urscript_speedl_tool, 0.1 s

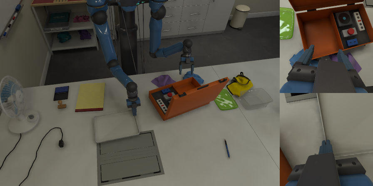R -44 1162 856, 7 95 -31, -97 0 -23, 2. L 360 1021 1146, 0 81 -59, -100 0 1, 80. Base. Camera 1182, 0 74 67, 100 0 0

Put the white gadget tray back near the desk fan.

speedl(in_tool([0.003, 0.003, -0.015, 0.00, 0.00, 0.00]), a=5) # right
rq_move(255) # right
speedl(in_tool([0.000, 0.000, 0.000, 0.00, 0.00, 0.00]), a=5) # left
rq_move(38) # left
set_base([0.000, 0.000, 0.00])
